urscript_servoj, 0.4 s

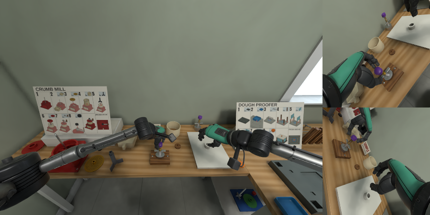R joints 27 81 -42 127 48 -29 11, 464 -226 173, 38 -1 -93, 69 67 28, 29, tips 15 25 124, 24 69 125, 7 69 126, -9 40 66, -21 39 59. L joints 60 32 -72 107 36 -71 49, 484 1 133, 0 -1 -100, -92 39 0, 35, tips 15 -22 124, 24 -72 125, 6 -72 125, -10 -41 65, -21 -39 60. Torso joints 318. Base. Camera 115 -1 595, 84 -1 -54, -1 -100 0
servoj([0.4726, 1.4080, -0.7339, 2.2110, 0.8399, -0.5084, 0.1998]) # right
rq_move(178) # right
set_thumb([0.015, 0.025, 0.124]) # right
set_index([0.024, 0.069, 0.125]) # right
set_middle([0.007, 0.069, 0.126]) # right
set_ring([-0.009, 0.040, 0.066]) # right
set_little([-0.021, 0.039, 0.059]) # right
servoj([1.0460, 0.5616, -1.2581, 1.8639, 0.6332, -1.2307, 0.8566]) # left
rq_move(161) # left
set_thumb([0.015, -0.022, 0.124]) # left
set_index([0.024, -0.072, 0.125]) # left
set_middle([0.006, -0.072, 0.125]) # left
set_ring([-0.010, -0.041, 0.065]) # left
set_little([-0.021, -0.039, 0.060]) # left
set_torso([0.318])
set_base([0.000, 0.000, 0.0000])

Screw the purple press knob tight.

servoj([0.4726, 1.4068, -0.7336, 2.2119, 0.8377, -0.5101, 0.2013]) # right
set_thumb([0.015, 0.024, 0.124]) # right
set_index([0.024, 0.068, 0.125]) # right
set_middle([0.007, 0.070, 0.126]) # right
set_ring([-0.010, 0.040, 0.065]) # right
set_little([-0.022, 0.040, 0.059]) # right
servoj([1.0127, 0.4387, -1.2484, 1.8433, 0.4303, -1.5277, 1.2425]) # left
rq_move(190) # left
set_thumb([0.016, -0.031, 0.123]) # left
set_index([0.024, -0.065, 0.125]) # left
set_middle([0.006, -0.066, 0.125]) # left
set_little([-0.021, -0.039, 0.059]) # left
set_base([0.000, 0.000, 0.0001])
